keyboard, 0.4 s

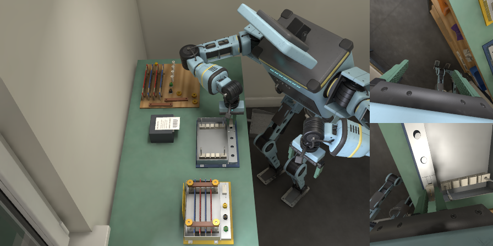R 120 1388 1185, 0 100 0, -100 0 4, 17. L 365 1244 828, 0 100 0, -65 0 76, 110. Base. Camera 1445, -5 76 65, 100 7 0

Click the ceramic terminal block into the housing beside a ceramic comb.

R> f13 w1 q1 x16
